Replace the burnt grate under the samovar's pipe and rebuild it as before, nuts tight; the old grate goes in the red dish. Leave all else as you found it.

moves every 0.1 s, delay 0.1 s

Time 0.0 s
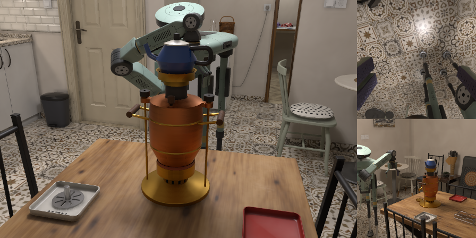C521 R517581572500600500414500551120e442564597

hold
R500498500
R500495500e500495500
R500489500e500489500
R500484500e499483500
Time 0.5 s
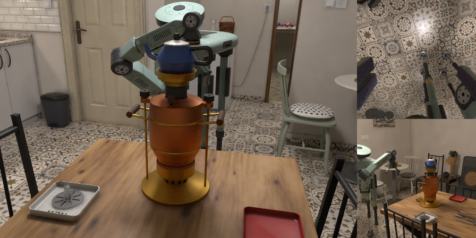C521 R517579572500600500414500551120e442563597

R500479500e500479500
R500475500e501477500
R500473500e502476500
R500475500e501477500
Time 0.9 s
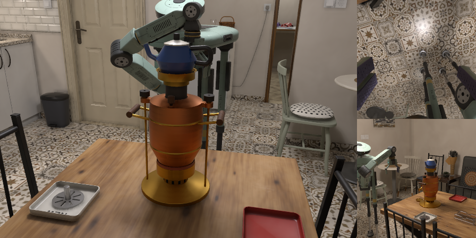C521 R517568572500600500414500551120e442552597

R500478500e500478500
R500478500e500478500
R501479500e500479500
R500480500e500479500
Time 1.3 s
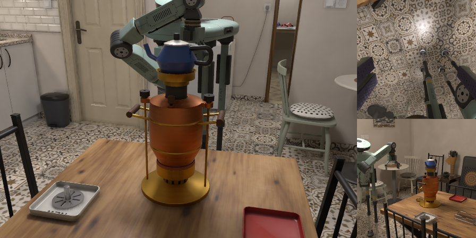C521 R517559572500600500414500551120e443543597

R500480500e500479500
R500481500e499480500
R500479500e500479500
R500478500e500479500
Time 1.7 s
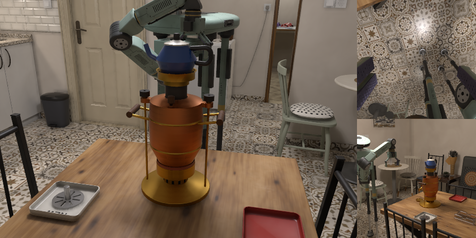C521 R517550572500600500414500551120e443534597

R500478500e500479500
R500479500e500479500
R500480500e500479500
R500480500e500479500
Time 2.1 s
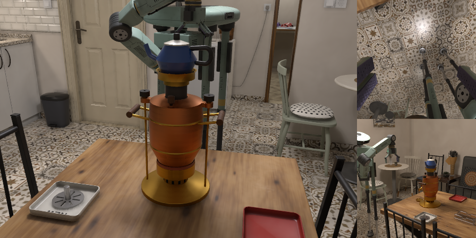C521 R517541572500600500414500551120e443525597

R500479500e500479500
R500479500e500479500
R500480500e500479500
R500483500e499481500
